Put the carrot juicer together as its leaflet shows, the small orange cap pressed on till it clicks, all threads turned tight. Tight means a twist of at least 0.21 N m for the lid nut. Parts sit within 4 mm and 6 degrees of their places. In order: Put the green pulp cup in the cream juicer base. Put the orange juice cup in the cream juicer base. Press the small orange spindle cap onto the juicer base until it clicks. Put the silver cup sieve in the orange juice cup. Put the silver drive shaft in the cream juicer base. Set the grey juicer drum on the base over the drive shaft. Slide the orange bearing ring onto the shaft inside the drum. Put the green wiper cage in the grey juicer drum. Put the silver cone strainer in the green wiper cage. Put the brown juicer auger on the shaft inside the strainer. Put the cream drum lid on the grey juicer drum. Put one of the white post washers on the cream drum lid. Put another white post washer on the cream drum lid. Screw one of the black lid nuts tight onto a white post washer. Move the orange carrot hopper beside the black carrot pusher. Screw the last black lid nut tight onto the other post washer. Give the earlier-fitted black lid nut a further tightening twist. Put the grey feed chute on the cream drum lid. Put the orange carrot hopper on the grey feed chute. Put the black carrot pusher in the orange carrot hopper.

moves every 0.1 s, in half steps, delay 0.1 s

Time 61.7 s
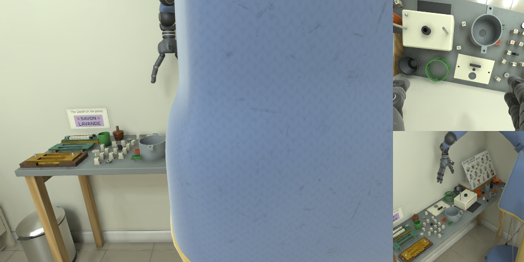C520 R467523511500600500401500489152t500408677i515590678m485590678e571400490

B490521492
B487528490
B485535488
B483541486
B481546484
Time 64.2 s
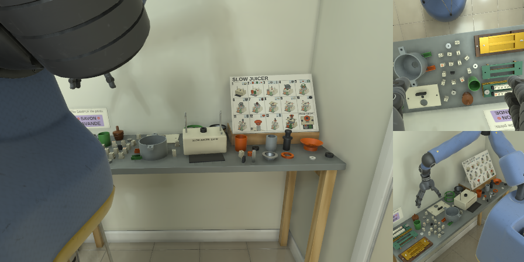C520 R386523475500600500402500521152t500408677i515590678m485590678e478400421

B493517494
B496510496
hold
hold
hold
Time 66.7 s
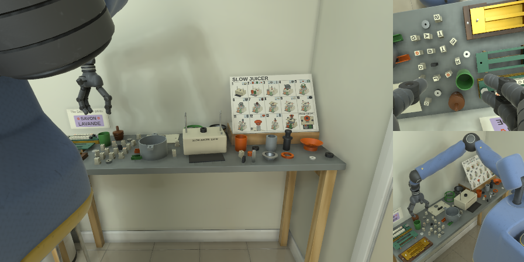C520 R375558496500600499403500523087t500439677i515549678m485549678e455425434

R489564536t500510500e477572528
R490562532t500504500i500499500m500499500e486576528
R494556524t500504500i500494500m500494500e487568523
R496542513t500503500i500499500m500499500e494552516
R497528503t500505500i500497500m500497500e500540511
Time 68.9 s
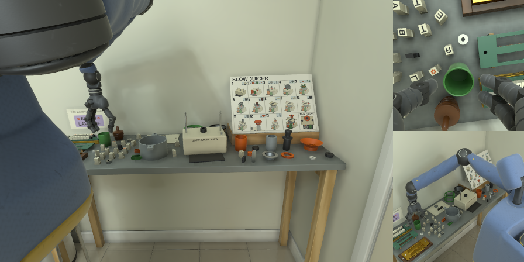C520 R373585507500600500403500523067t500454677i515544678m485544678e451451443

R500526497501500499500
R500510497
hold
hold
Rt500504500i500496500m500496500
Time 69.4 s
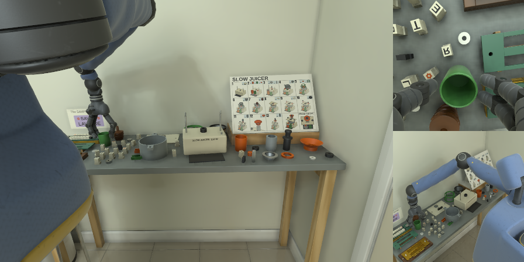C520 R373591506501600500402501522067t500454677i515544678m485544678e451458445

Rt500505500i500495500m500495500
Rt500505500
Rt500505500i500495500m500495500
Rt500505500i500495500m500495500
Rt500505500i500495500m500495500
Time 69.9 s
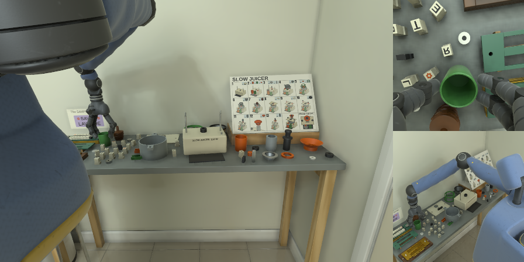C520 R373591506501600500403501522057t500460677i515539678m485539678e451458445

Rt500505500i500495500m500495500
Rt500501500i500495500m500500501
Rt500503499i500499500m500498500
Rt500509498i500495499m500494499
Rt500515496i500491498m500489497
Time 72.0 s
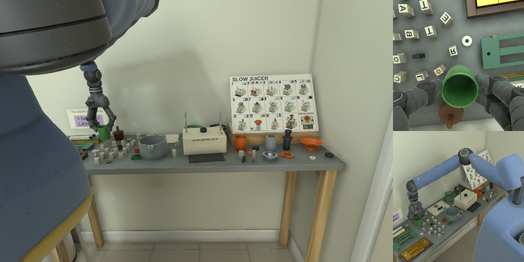C520 R376581505501600500402501522047t500465676i515534678m485535678e457451443

R595466444499494501500e602458480
R600468445500494500500e607464476
R598472446499492499500e602468472
R600472448497492500500e601468467
R601472449497494500500e599470463
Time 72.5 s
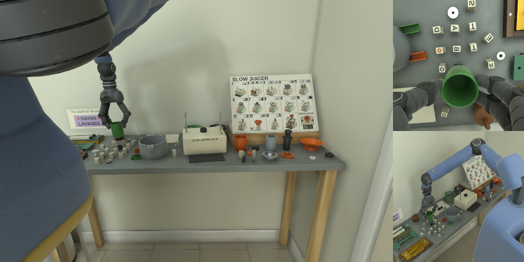C520 R400573492500600501401500516047t500465676i515534678m485535678e483439438

R603472450499494499500e596472460
R601476452499492499500e593476458
R604480454499492499500e590480455
R606486456499492499500e590486452
R606488459499492499500e590488449
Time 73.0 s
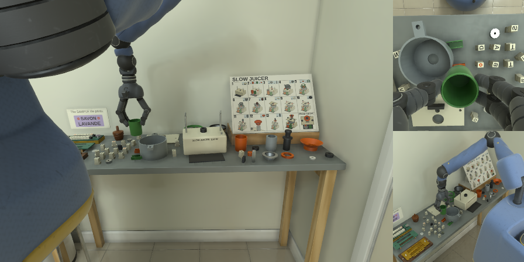C520 R428567480500600501400500509047t500465676i515534678m485535678e510431426

R606490459497492500500e587490447
R607490463497494500500e585490443
R609490464499494499500e582494440
R609490467499492499500e579496437
R608488468499492499500e579502434
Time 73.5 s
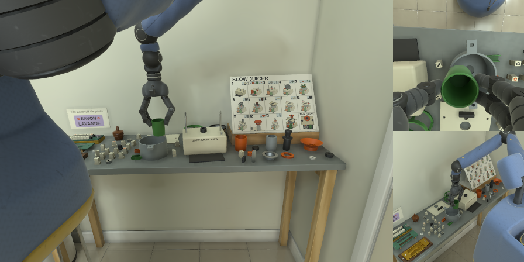C520 R457565470499600500400499503047t500465676i515534678m485535678e534428411

R609488473499492499500e595530432
R611492474500492497500
R612496478500492497500
R608498480499492499500e578540433
R610500481499492499500e578552433
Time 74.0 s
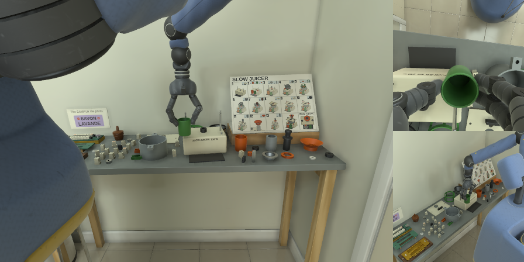C520 R487564463499600500400499495047t500465676i515534678m485535678e556431393

R608516485500492500500e563544441
R597532489501494499500e543528453
R569562493500496497500
R539584495
R515580498e515562511
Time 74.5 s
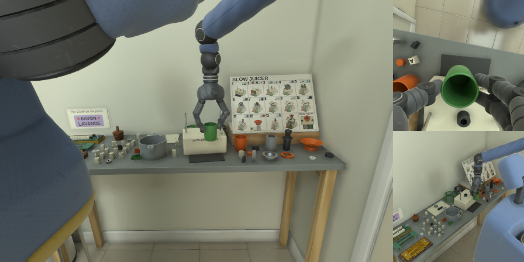C520 R513571460499600500401499489047t500465676i515534678m485535678e571442379

R504558498e517564505
R497528497e513544501
hold
hold
hold
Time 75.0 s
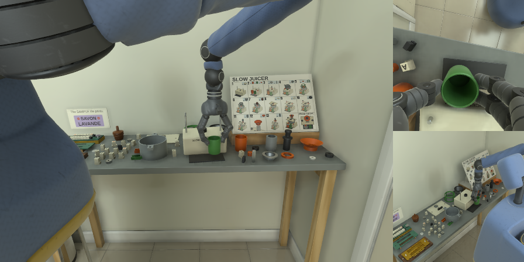C520 R515585460500600499401500489047t500465676i515534678m485535678e574453381

hold
hold
R497498500
hold
hold
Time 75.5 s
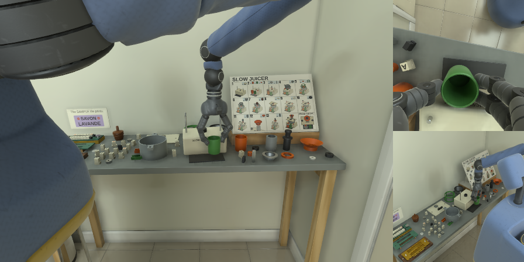C520 R515585460500600499401500489047t500465676i515534678m485535678e574453381

hold
R497504497501498501500
R497514497
R497518497
R497518500501500499500
R497514500
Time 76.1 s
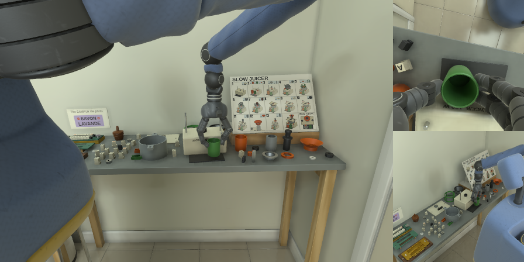C520 R515588460499600500401499488047t500465676i515534678m485535678e574455381

R497510497
R497504497
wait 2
Rt500507499i500494499m500494499
Rt500499500i500499500m500499500
Rt500499500i500502500m500502500
Rt500498500i500503500m500503500
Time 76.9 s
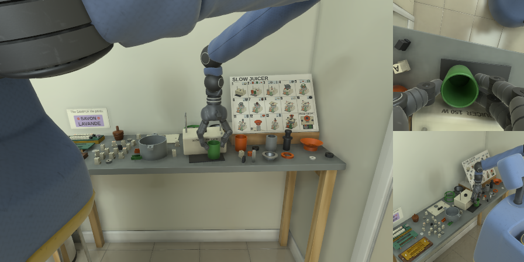C520 R515590460499600500401500488049t500464677i515535678m485535678e574456382

Rt500497500i500504500m500504500
Rt500493500i500507500m500507500
Ri500505500m500505500
hold
hold
Ri500501500
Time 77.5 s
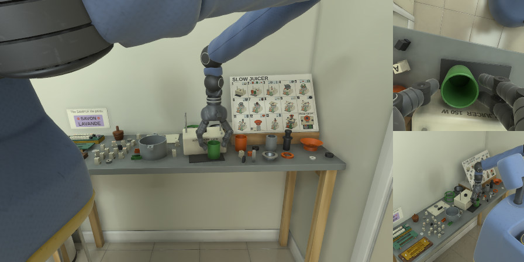C520 R515590460500600500401500488063t500456677i515542678m485542678e574456382

R499486499
R499466499
R499438499500498500500
R501414501500494500500e501458482
R520422510499480499500t500508500i500492500m500491500e499458483
R548458522499456499500t500512500i500488500m500488500e498474490
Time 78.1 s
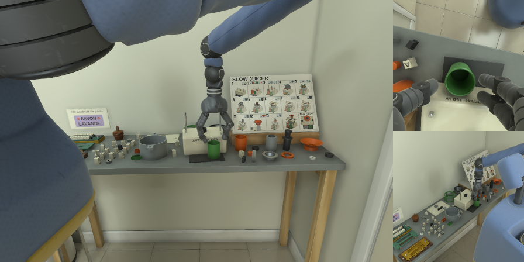C520 R515579460499600501401499486064t500456677i515542678m485542678e575451379

R569492531499440499500t500512500i500488500m500488500e500492494
R578502536499436499500t500512500i500488500m500488500e501502499
R577506535500434497500t500512500i500488500m500488500e508526500
R574510532500434497500t500511500i500488500m500489500e509530502
R565514527501442499500t500504499i500497499m500496499e503520506
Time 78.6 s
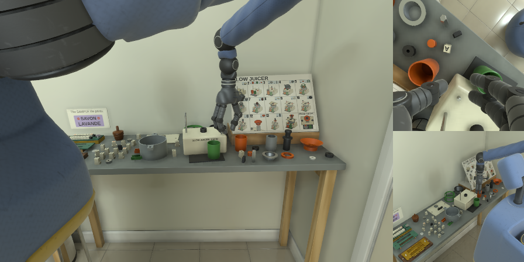C520 R532575468499600499420499440030t500473677i515526678m485526678e575448377

R550516522501454499500t500503500i500497500m500497500e500518508
R532514513501470499500t500504499i500497499m500497499e503522506
R513506504501486499500t500509497i500493498m500493498e503518503
Rt500501500i500499500m500499500
Rt500504499i500497499m500497499
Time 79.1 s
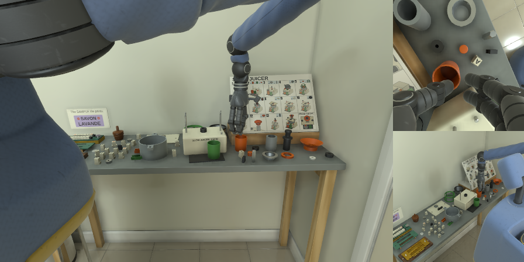C520 R544579474499600499446499416013t500482675i515518677m485518677e576453378

Rt500496502i500502501m500502501
Ri500501501
R497500500
R496514499
R497530497
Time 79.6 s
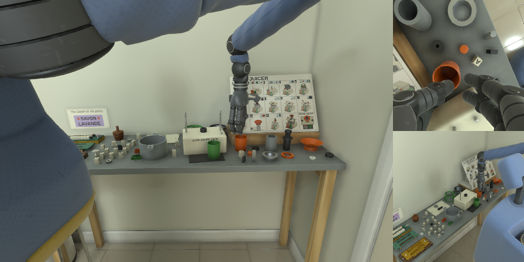C520 R544579474500600500446500416014t500481676i515518678m485518678e576453378

R497542497
R499544499
R497536500
R499522499e503528506
R497508497e504522501
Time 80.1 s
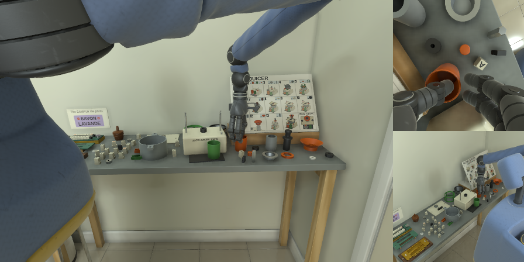C520 R544590474500600499446499416015t500481677i515518678m485518678e576458380

hold
hold
Rt500504500i500496500m500497500
Rt500505500i500495500m500496500
Rt500505500
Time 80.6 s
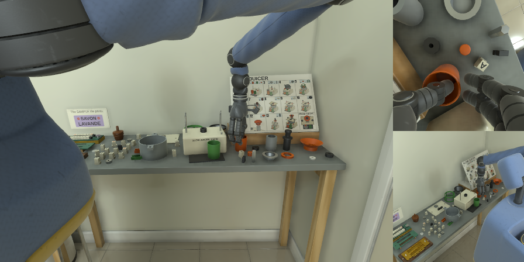C520 R544591473500600500446500416014t500481677i515517678m485518678e577460380

Rt500505500i500495500m500496500
Rt500505500i500495500m500496500
Rt500505500i500495500m500496500
Rt500504500i500495500m500496500
R499488499t500501500m500496500
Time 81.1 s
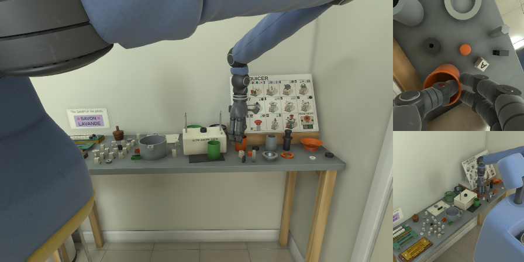C520 R544591474500600500446500416000t500489677i515510678m485511678e577460380

R499478499t500503499i500498499m500499500
R497466500t500509496i500495497m500495497
R496462499t500514493i500491496m500491496
R496464499t500515492i500490495m500490495
R497472497t500514493m500489495
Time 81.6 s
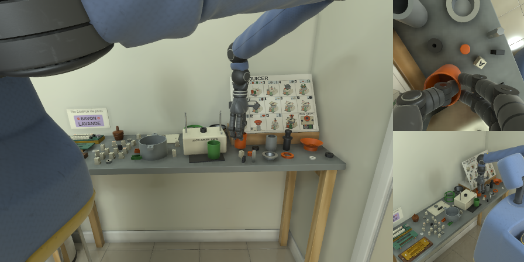C520 R544586474500600500446500416000t500491676i515508678m485510678e577458378

R499482499t500511495i500492496m500491496
Rt500509496i500494497m500493497
hold
Ri500493498
Rm500492497
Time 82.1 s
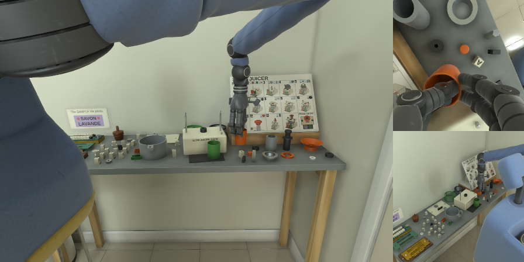C520 R544582474500600500446500416000t500492676i515508677m485510678e577457378

hold
hold
R497496497
hold
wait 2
R491492481501504499500
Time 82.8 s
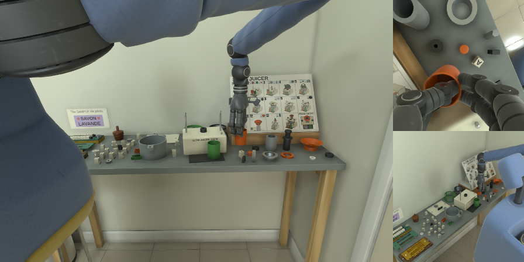C520 R544582473500600500446500416000t500491676i515508678m485510678e577457378

R484488458501506499500
R477482430500508500500e525496452
R472480412500510500500e529498442
R465478400500512500500e531500434
R459482397500514500500t500511495i500492496m500491496e531504431
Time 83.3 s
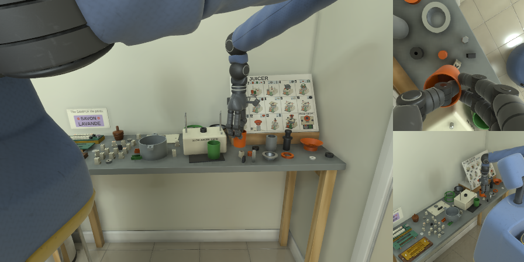C520 R540579458501600501440501420000t500491676i515508678m485510678e582456368

R448482403499518501500t500512495i500491496m500490496e524506444
R438482411499522501500t500513493i500490495m500489495e517506458
R423480424500526500500t500513494e508502480
R412480436500528500500e497492500
R402476462499530501500
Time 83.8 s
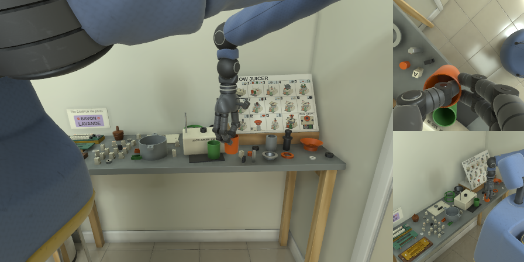C520 R524575435501600502426502433000t500492676i515507677m485510677e588456355

R398476493499532501500
R402480533499530499500
R413486562499526499500e448482601
R426498581499522501500e443484597
R436510585501518501500e449502589
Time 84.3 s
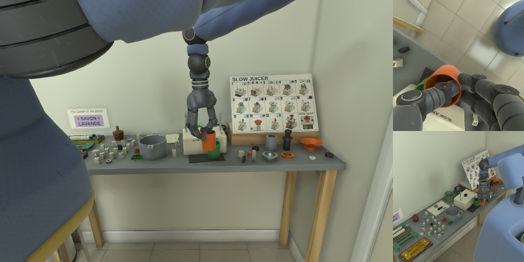C520 R501571440503600501411503454000t500492676i515507677m485510677e578450372

R449534576501514501500e454520580
R463550561501510501500
R479556535
R492546512503502500500
R499526499
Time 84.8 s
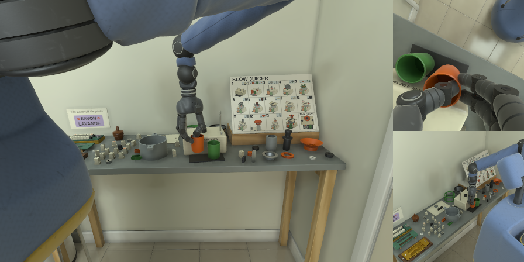C520 R491582456502600501407502463000t500492676i515507677m485510677e566454392

hold
Rt500509496i500494498m500492497
hold
R497500500
R499506499
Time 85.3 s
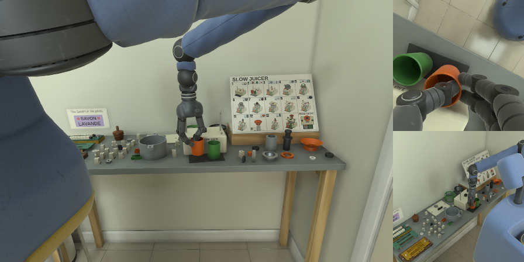C520 R491584456502600502407503463000t500492676i515508678m485510678e566456393

R501514499501498501500
R501518499
R499518499
R496516499
R496512499
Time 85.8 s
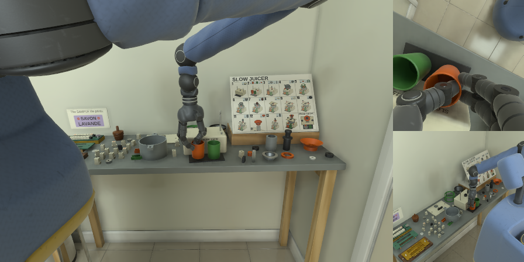C520 R492589456502600502407502462000t500492676i515508678m485510678e567459393

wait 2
Rt500507497i500494498m500493498
Rt500502499i500498499m500498499
Rt500499500i500501500m500501500
Rt500498500i500502500m500502500
Rt500497500i500504500m500503500
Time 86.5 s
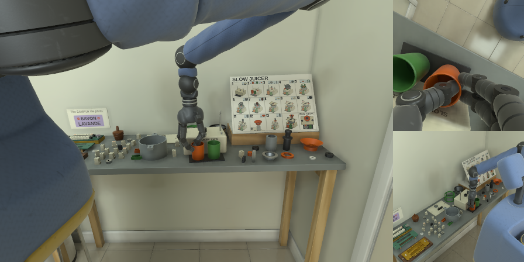C520 R491590456502600502407502462000t500490677i515509678m485511678e567460393

Rt500496500i500505500m500504500
Rt500492500i500508500m500507500
Ri500506500m500505500
Rm500502500
hold
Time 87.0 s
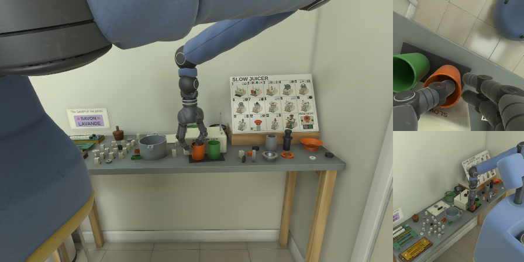C520 R492590456502600502407502462013t500482676i515517678m485518678e567460393

R499494499
R499478499e503488494
R499456499e501474490
R500426500500502500500e503460481
R508412500500508500500t500495500i500505500m500505500e510460471
R541436502500530500500t500493500i500507500m500507500e522478461
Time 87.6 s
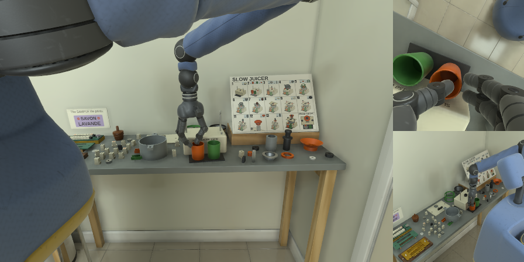C520 R492582456501600502407502463014t500481676i515517678m485517678e567455391

R575474507497552500500e532504456
R595500509497564500500e535516453
R597504510499564501500
R594502510500564500500
R592500509500564500500
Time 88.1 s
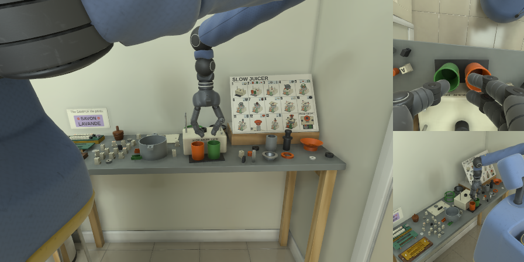C520 R510575458501600501400501505027t500474677i515524678m485524678e575454379

R591504507500564500500e525520464
R592510509500564500500e523520466
R592524509500564500500e520528472
R591542507501562499500
R588552508501558499500
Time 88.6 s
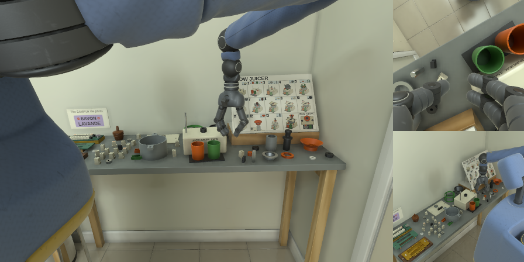C520 R535578461500600499420500560027t500474677i515524678m485524678e582459370

R581556506501554499500
R564546504501544499500
R543532501501532499500e504524498
R518512501501516499500e503508497
R504500501
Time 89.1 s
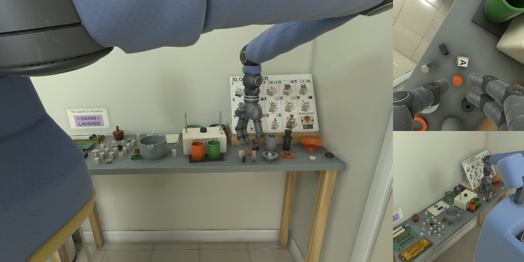C520 R555591463500600499453501588027t500474677i515524678m485524678e585468366

R499496499
hold
R497500497
R499510499
R499524499
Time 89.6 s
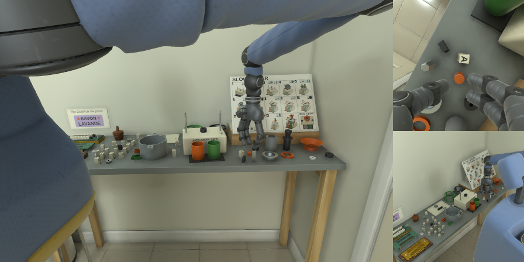C520 R556592463500600500455500589027t500474677i515524678m485524678e585468366

R499534499
R497536497
R497530497
R497518497
R497508497
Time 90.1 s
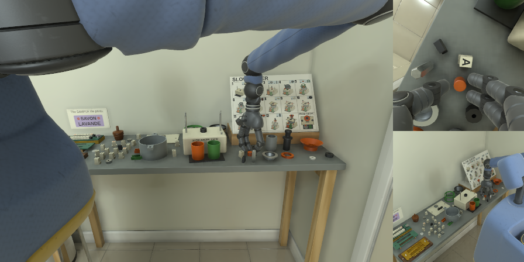C520 R556600463500600500454500589027t500474677i515524678m485524678e585473367

hold
hold
R499496499t500504500i500496500m500496500
Rt500505500i500495500
Rt500505500m500496500
Rt500505500i500495500m500496500
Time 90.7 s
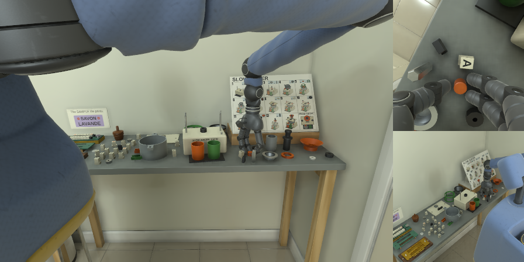C520 R556602463500600500454500589022t500477677i515522678m485522678e585473367

Rt500505500i500495500m500496500
Rt500505500i500495500m500496500
Rt500505500i500495500m500496500
Rt500499500i500500499m500495500
Rt500507497i500494498m500495498
